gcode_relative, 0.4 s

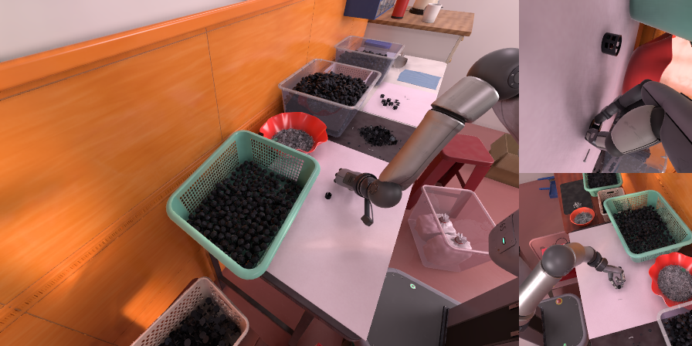R 462 -67 13, 0 -73 -69, 100 0 0, 4, tips 13 26 104, 13 49 105, 5 37 59, -8 34 53. Camera 410 498 556, 40 -58 -71, -82 -57 0

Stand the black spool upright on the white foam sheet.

G91 G1 X0.0 Y0.0 Z0.0 A0.0 B0.0 C0.0 S10.3
M100 (thumb) -0.1 -6.3 0.1
M100 (index) -1.8 7.7 1.2
